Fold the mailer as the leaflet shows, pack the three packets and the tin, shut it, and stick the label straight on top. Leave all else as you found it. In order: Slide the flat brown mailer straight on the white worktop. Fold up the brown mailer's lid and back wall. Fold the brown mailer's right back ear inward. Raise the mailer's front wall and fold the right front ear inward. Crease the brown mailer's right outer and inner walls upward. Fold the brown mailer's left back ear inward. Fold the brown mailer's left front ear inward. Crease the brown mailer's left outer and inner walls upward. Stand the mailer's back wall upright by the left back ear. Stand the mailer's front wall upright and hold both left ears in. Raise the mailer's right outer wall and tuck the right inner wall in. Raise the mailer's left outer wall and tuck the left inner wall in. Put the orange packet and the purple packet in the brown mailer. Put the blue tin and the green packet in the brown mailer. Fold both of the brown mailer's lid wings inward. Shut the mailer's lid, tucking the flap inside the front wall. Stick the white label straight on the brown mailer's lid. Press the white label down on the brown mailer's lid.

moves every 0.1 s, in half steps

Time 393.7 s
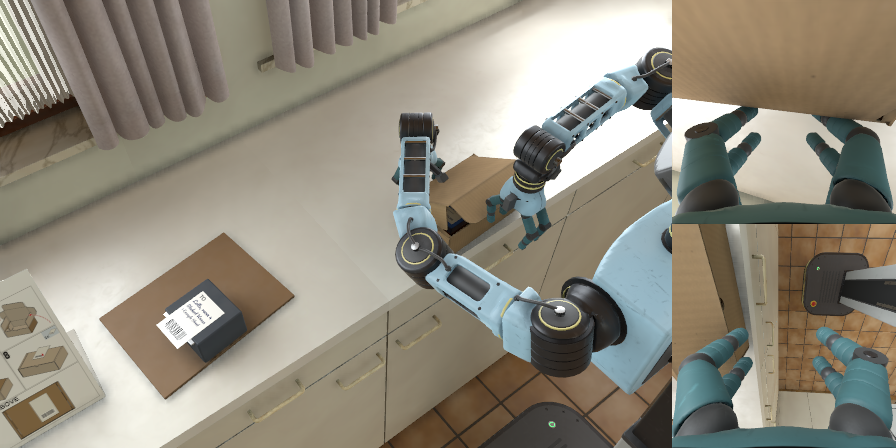C549 R581740451497600503559504420068t519456631i519540631m481540631r481456630e647683490 L538762506510596527422524443054t519535631i519465631m481465631r481534631e532721416

R466450546i500502500r500501501
R456468561m500505500 Lt499499499
R448478571
R447484574
R445484576i500501500
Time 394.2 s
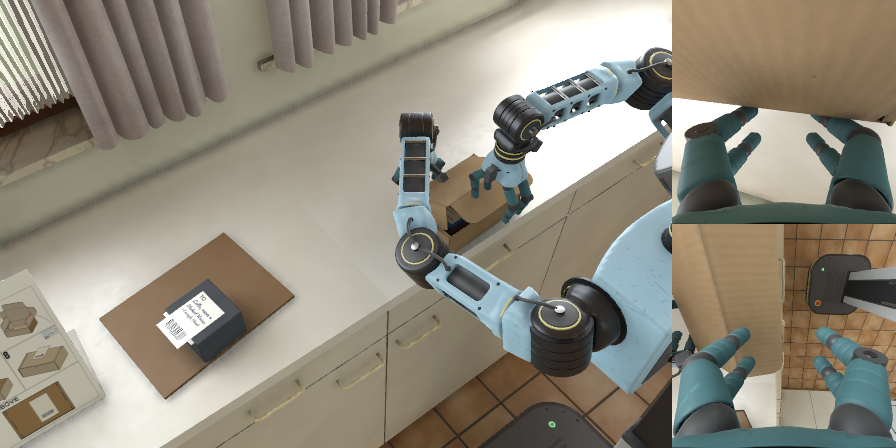C549 R572733463498600502559503420069t519457631i519542631m481543631r481458631e644682489 L538762506510596527422524443053t518534630i519465631m481465631r481534631e532721416

R448486571
R464490553 Lt500500501
hold
Lt501501501
hold
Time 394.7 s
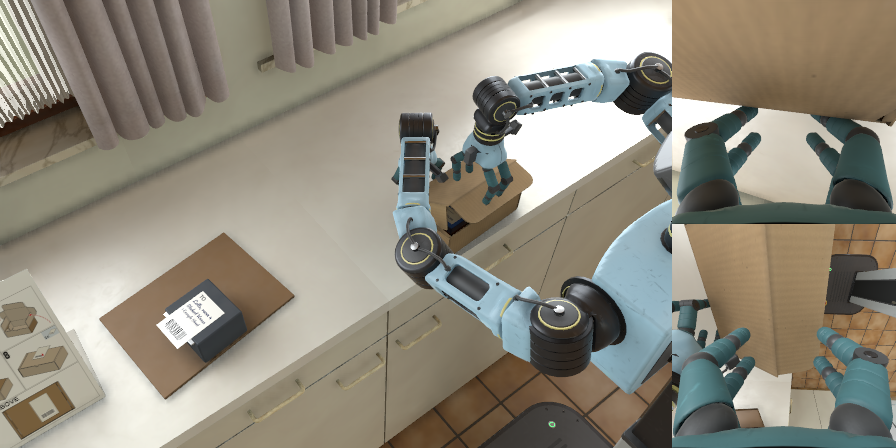C549 R565731473498600503559503420069t519457631i519542631m481543631r481458631e641683487 L538762506510596527422524442053t518535631i519465631m481465631r481534631e532721416

hold
hold
R497518503
R496538507
R496548507508500506500
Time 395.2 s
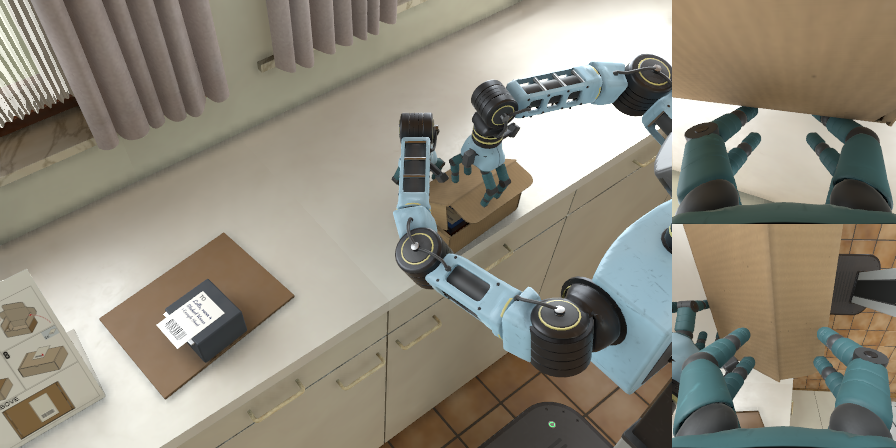C549 R564735473498600503559504420069t519457631i519542631m481543631r481458631e640684488 L538762506510596527422524443054t519535631i519465631m481465631r481534631e532721416

R497546505516500512500e508504506
R499540502525500518500
R499536502530500521500 Lt499500499
R496532507529500524500m500499500
R492530510526500520500
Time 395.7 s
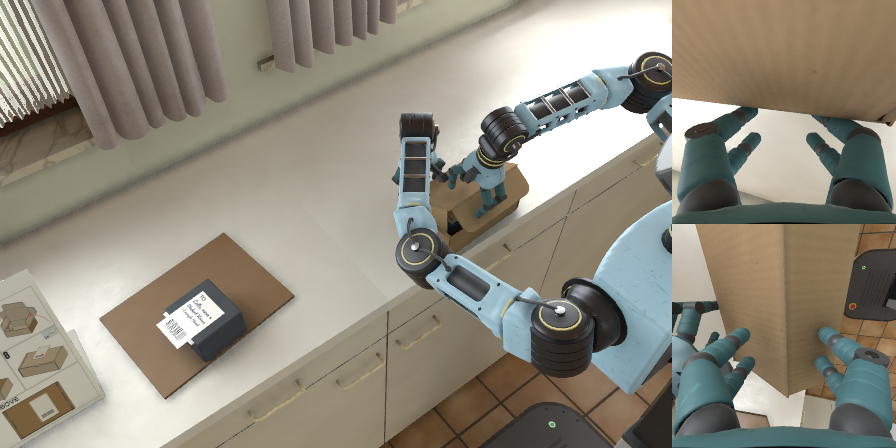C549 R563743475485597520557525422071t519457631i519544631m481545631r481458631e643684489 L538762506510596527422524443054t518535631i519465631m481465631r481534631e532721416

R488526518518500514500
R485524522508500506500i500498500m500497501 L501498498
R482522525496500499500i500497500m500496501
R480522526490500492500m500495501r500496499 Lt501500500
R485526521492500494500i500496500m500493500r500493499 Lt501500501
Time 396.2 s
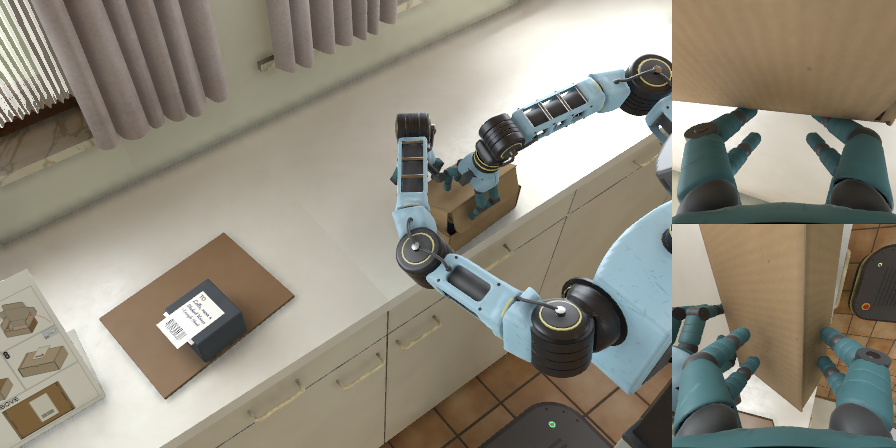C549 R560747479483596522556528422072t519457631i519545631m481547631r481462631e643686489 L538762506512596526421525444054t518535631i519464631m481465631r481534631e532721416

R490530509499500498500i500495500m500492500r500492499
R498532501509500504500i500494500m500491500r500493499 Li500501500
R499532498512500505500i500492501m500488501r500494500
R498526499509498504500i500490501m500486501
R498518501507498502500i500489501m500485501
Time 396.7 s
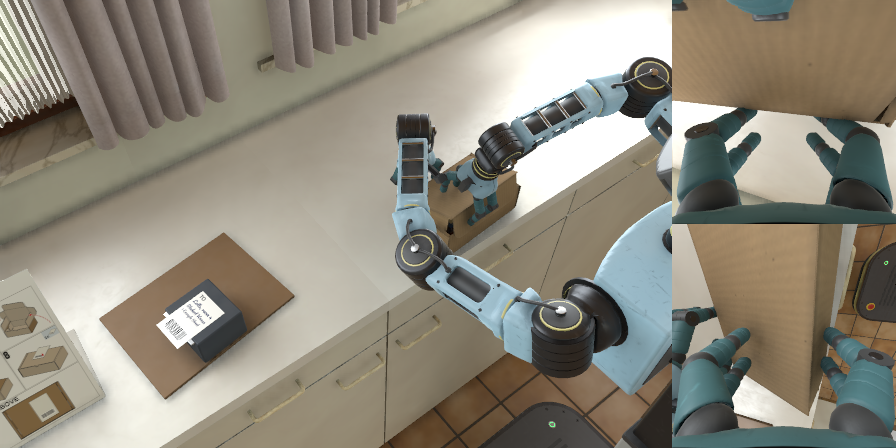C549 R560752479481595524555531423075t519457631i519548630m481550630r481453631e642688490 L538761506511595528421526444055t519535631i519464631m481465631r481534631e532721415

Ri500488501m500483501r500501500
Ri500487501m500482501r500503500
Ri500486501m500481501 Li500502500
Ri500486501m500480501r500504501
R497502503504498499500i500486501m500480501r500504501
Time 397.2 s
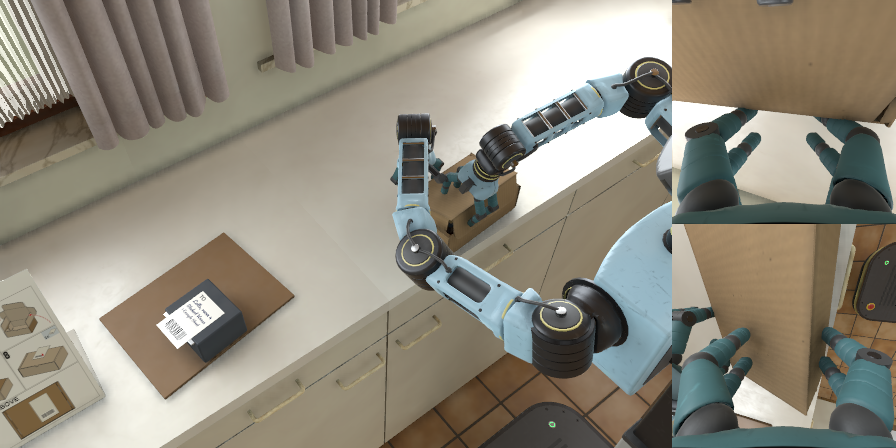C549 R561752478481595524556531423073t519457631i519546631m481547631r481455631e643688490 L538761506511595528421525444055t519535631i519465631m481465631r481534631e532721415

R500494500504496499500i500485501m500479500r500504501
R500486500501496496500m500479500 Lt500499500
R499476502496496493500i500486500m500480499r500502500 Lt500499499
R496470507489496488500m500481499
R491466513482498486500m500482499r500498500
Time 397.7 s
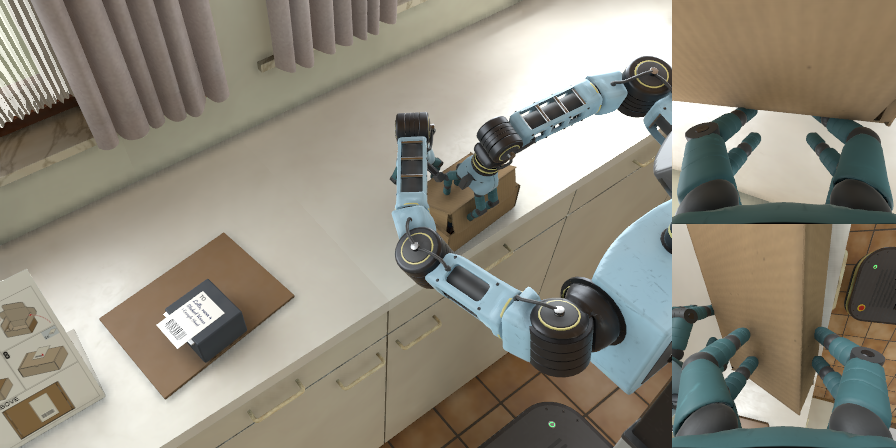C549 R561749478485597519559525423065t519457631i519538632m481539631r481462632e642687490 L537761506512596526422526443054t519535631i519464631m481465631r481534631e532721416

R486472518478498481500m500485499
R481480523474498478500i500494500m500487499r500494499
R482488517477498481500i500498500m500491499 Li500502499
R488494511484498488500i500501500m500494499r500492499 Lt500501500
R495498503i500502500m500495499r500494499
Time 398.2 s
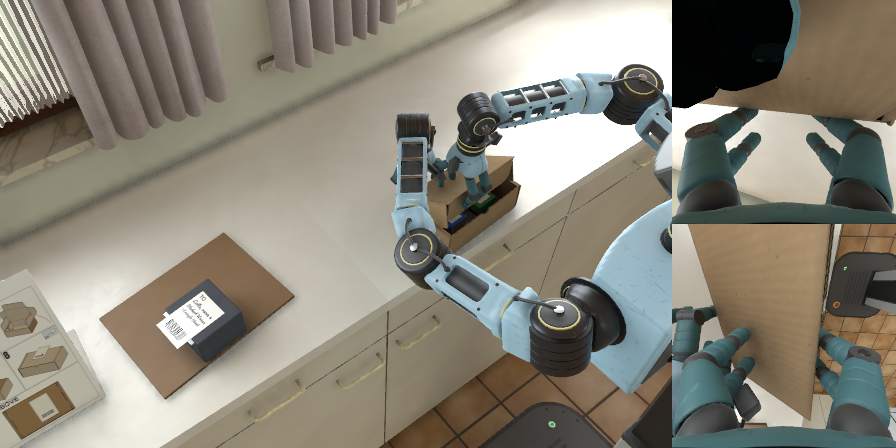C549 R558746482496600504560506420062t519457631i519535631m481535631r481456631e637690488 L538761506512596527422525443053t519535631i519466631m481465631r481534631e532721415

Ri500504499m500497499
Ri500504500m500498500 Lt500500501
Ri500505500m500498500
Ri500504500m500498500r500501500
Ri500504500m500498500
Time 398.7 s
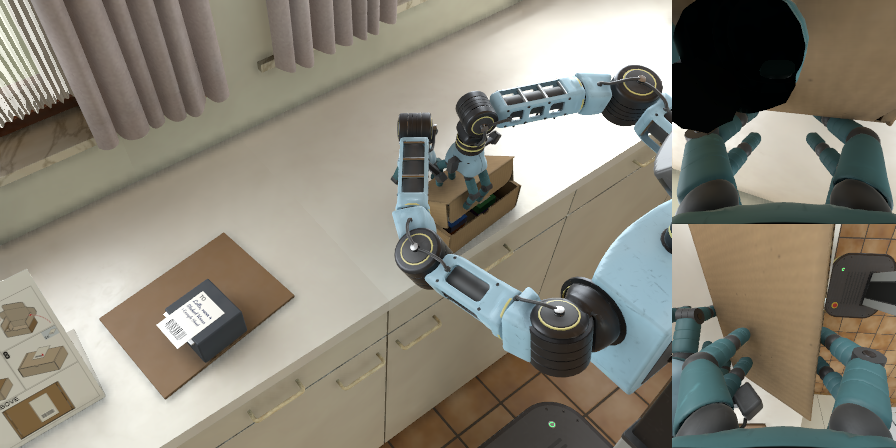C549 R558746482496600504561505421067t519457631i519541631m481540631r481455631e637690487 L538761506510596527422525443054t519536631i519466631m481465631r481534631e532721415

Rm500498500 Lt500499500i500500501
Rm500498500r500501500
Rr500502500
Li500499500
Lt500498500
R501502498m500496500r500502501
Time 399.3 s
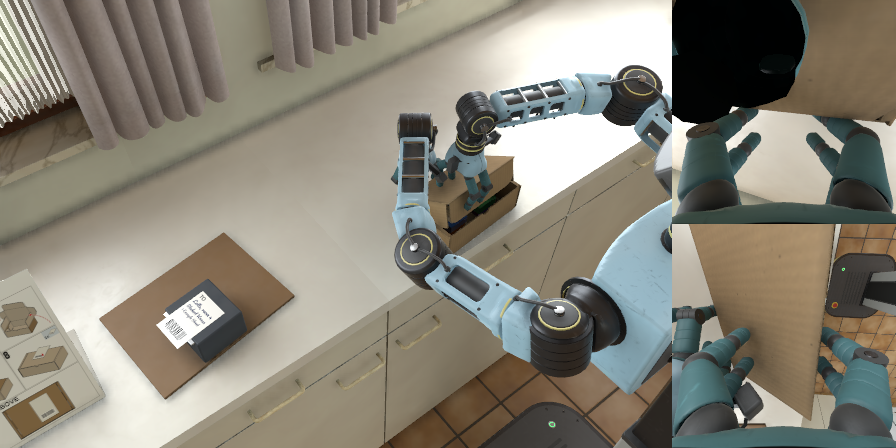C549 R558746482496600504561506421070t519457631i519543631m481542631r481457631e637690487 L538761506510596527422525443054t519535631i519465631m481465631r481534631e532721415

R504510493505500505500
R508522490513500509500
R511530485518500512500
R511534485518498514500r500503500
R509526487 Lt500500499
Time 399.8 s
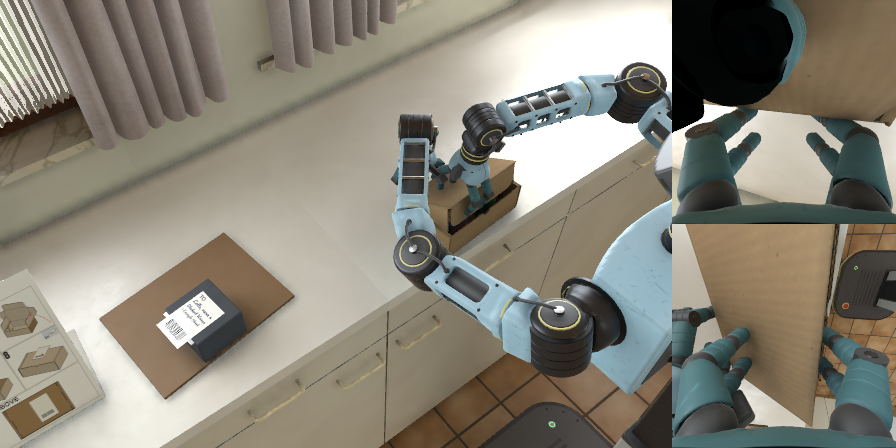C549 R559750481490599512559515421070t519457631i519543631m481543631r481453631e640690489 L538761506510595528421525443053t518534631i519465631m481465631r481534631e531722415

Rt500501500i500499500m500495501r500506501
R504510491504496501500r500508501
Rm500494501r500509501 Lt500501500
Rr500510501
Rt500502500r500510501
